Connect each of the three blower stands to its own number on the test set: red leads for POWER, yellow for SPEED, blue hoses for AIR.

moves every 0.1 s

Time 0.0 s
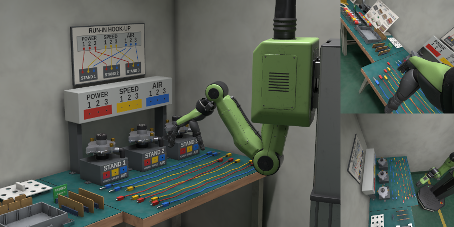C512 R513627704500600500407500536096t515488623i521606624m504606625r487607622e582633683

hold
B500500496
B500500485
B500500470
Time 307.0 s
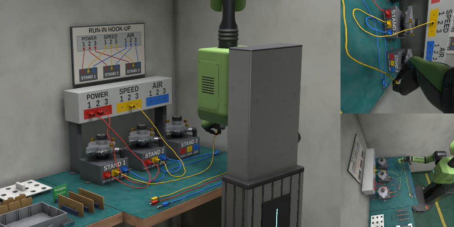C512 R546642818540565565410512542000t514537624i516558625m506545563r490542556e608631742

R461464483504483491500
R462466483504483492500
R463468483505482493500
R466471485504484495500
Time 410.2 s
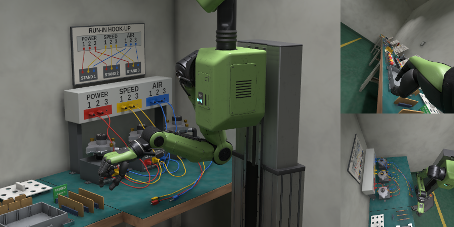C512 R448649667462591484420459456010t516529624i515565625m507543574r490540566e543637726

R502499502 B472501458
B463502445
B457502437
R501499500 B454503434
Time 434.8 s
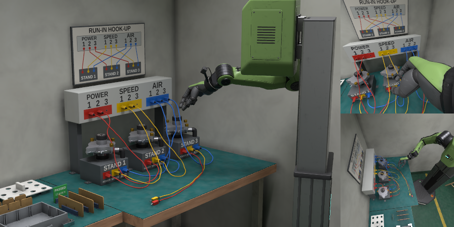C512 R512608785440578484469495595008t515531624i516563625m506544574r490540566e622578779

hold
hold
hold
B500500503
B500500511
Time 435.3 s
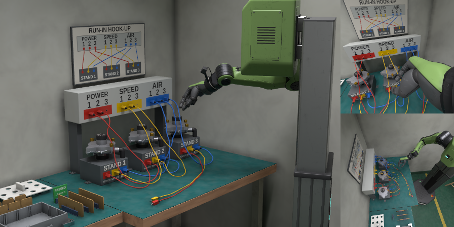C512 R511608785440578484469495595008t515531624i516563625m506544574r490540566e622578779

B500500524
R499500499 B500500538
R498500499 B500500549
R498500499 B500500558
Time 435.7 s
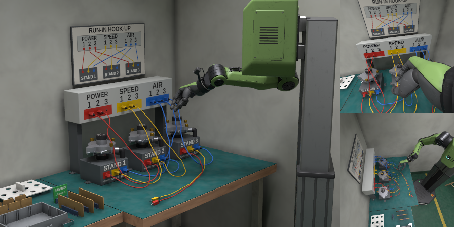C512 R501608776442578477459495591008t515531624i516563625m506544574r490540566e612578782

R499500499 B500500565
B500500571
B500500573
R500500499 B500500574
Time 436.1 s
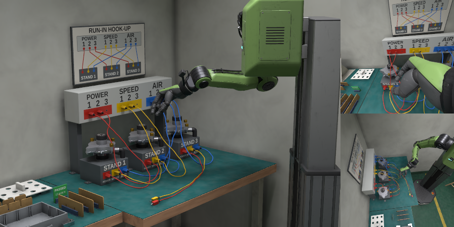C512 R485608758447578467443495582008t515531624i516563625m506544574r490540566e590579783

B500500573
B500500570
B500500563
B499500555
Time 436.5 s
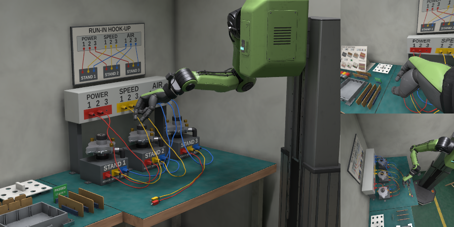C512 R471608732455578456426495567008t515531624i516563625m506544574r490540566e568579780

B499500545
R501499501 B500500534
B501500522
hold
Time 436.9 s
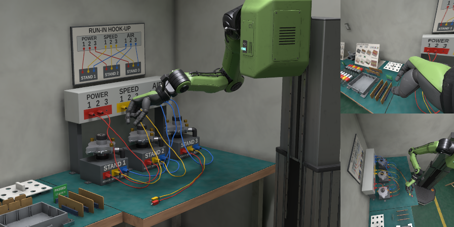C512 R466608717461578451418495558008t515531624i516563625m506544574r490540566e557579778

R500500501 B507500493
B521500475
B537499457
R495502499 B548498443
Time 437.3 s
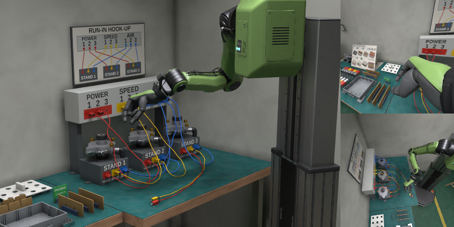C512 R461608722458578453422495562008t515531624i516563625m506544574r490540566e555578778

R495502500 B552497438
R499501501 B551497440
B544498450
B532499464
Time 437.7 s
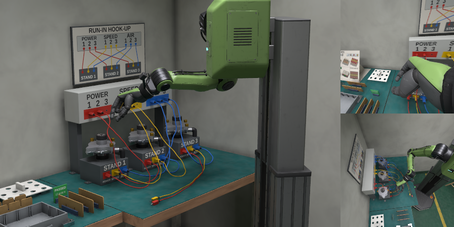C512 R447608739451578461434496575008t515531624i516563625m506544574r490540566e552577777

R502499499 B516499482
hold
R503498498
hold
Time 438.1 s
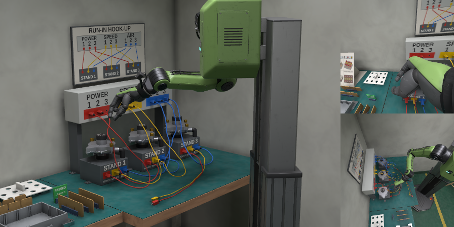C512 R446608742450578463436495577008t515531624i516563625m506544574r490540566e551578777

R499500500
hold
hold
hold
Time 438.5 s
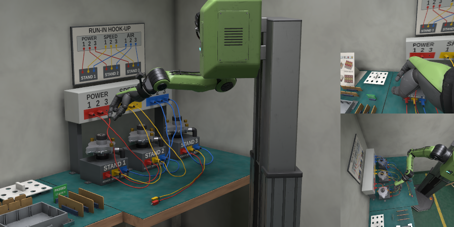C512 R445608742450578463436496577008t515531624i516563625m506544574r490540566e551578777

hold
hold
R503504498500500499500
R508509496499499498500
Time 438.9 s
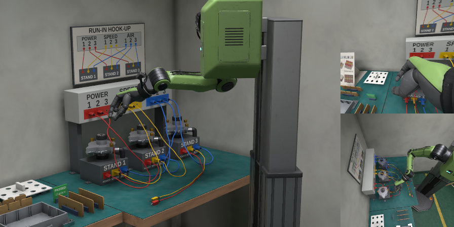C512 R446609742450578463436496577008t515531624i516563625m506544574r490540566e551578776

R515516493498498497500
R522524490497497495500
R527533486496495495500
R531540484495492497500
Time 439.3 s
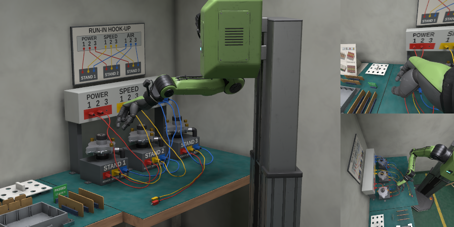C512 R455619737457579457433503574008t515531624i516563625m506544574r490540566e560580772

R534544483495490499500
R536545483495490501500
R537545483495491504500
R537545483495493506500
